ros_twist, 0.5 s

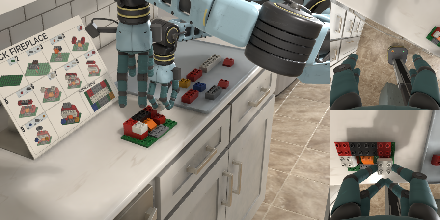R 441 -162 992, 1 0 -100, -46 -89 0, 25, tips 18 -21 130, 19 20 131, -19 5 130, -19 -5 131. L 452 291 1274, 0 0 -100, 0 -100 0, 112, tips 19 66 131, 19 -66 131, -19 -66 131, -19 66 131. Base. Camera 315 1206 1726, 8 -87 -48, -100 -8 -1

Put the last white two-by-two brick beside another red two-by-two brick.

right_twist: {linear: {x: 0.000, y: 0.003, z: -0.044}, angular: {x: 0.00, y: 0.00, z: 0.00}}
right_gripper: {position: 0.010}
right_thumb: {thumb_x: 0.000, thumb_y: 0.006, thumb_z: -0.004}
right_index: {index_x: 0.000, index_y: -0.010, index_z: -0.010}
right_middle: {middle_x: 0.000, middle_y: -0.010, middle_z: -0.012}
right_ring: {ring_x: 0.000, ring_y: 0.009, ring_z: -0.012}
left_twist: {linear: {x: 0.000, y: 0.000, z: 0.000}, angular: {x: 0.00, y: 0.00, z: 0.00}}
left_gripper: {position: 0.112}
left_thumb: {thumb_x: 0.000, thumb_y: 0.000, thumb_z: 0.000}
left_index: {index_x: 0.000, index_y: 0.000, index_z: 0.000}
left_middle: {middle_x: 0.000, middle_y: 0.000, middle_z: 0.000}
left_ring: {ring_x: 0.000, ring_y: 0.000, ring_z: 0.000}
cmd_vel: {linear: {x: 0.000, y: 0.000}, angular: {z: 0.000}}
